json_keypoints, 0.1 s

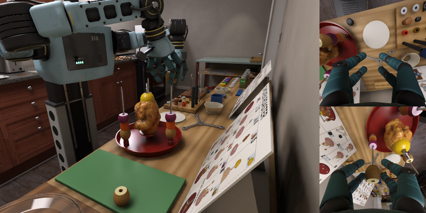R 504 37 1077, 3 37 -93, -100 8 -1, 36, tips 18 -26 131, 19 26 132, -19 25 132, -19 -25 132. L 397 268 1021, 0 0 -100, 7 100 0, 27, tips 18 21 131, 19 -22 131, -19 -21 131, -19 21 131. Base. Camera 856 -477 1197, -57 75 -34, 80 60 -2
{"right": {"points": [499.4, -7.3, 1188.8, 531.2, 34.6, 1077.4, 475.8, 39.1, 1077.1], "thumb": [18.5, -25.6, 131.2], "index": [18.6, 26.2, 131.5], "middle": [-18.6, 25.0, 132.5], "ring": [-18.6, -25.2, 132.4]}, "left": {"points": [397.2, 267.7, 1141.3, 399.0, 290.9, 1021.3, 395.5, 244.3, 1021.3], "thumb": [18.3, 21.2, 131.1], "index": [18.6, -21.7, 131.5], "middle": [-18.6, -21.0, 131.3], "ring": [-18.6, 21.0, 131.1]}, "base": [0.0, 0.0, 0.000]}

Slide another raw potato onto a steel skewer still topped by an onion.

{"right": {"points": [500.0, -8.9, 1167.7, 531.6, 33.9, 1056.7, 476.5, 37.9, 1056.3], "thumb": [18.4, -25.9, 131.1], "index": [18.6, 26.7, 131.4], "middle": [-18.6, 20.4, 131.7], "ring": [-18.6, -20.7, 131.7]}, "left": {"points": [397.2, 267.5, 1141.0, 398.9, 290.6, 1021.0, 395.5, 244.3, 1021.0], "thumb": [18.3, 20.8, 131.5], "index": [18.6, -21.0, 131.7], "middle": [-18.6, -21.0, 131.5], "ring": [-18.6, 20.8, 131.1]}}
